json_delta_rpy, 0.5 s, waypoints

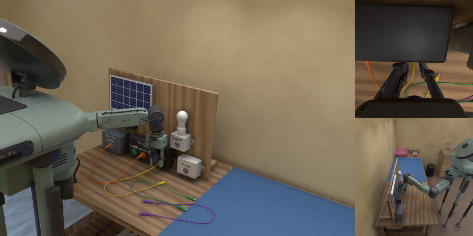R 792 21 59, 13 0 -99, 2 -100 0, 26. Base. Camera -329 -792 809, 79 50 -36, 56 -83 6

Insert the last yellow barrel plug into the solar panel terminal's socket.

{"arm": {"position": {"x": -22.4, "y": -6.6, "z": 24.0}, "rotation": {"roll": 0.0, "pitch": 0.0, "yaw": -1.0}, "grip": 0.23}}
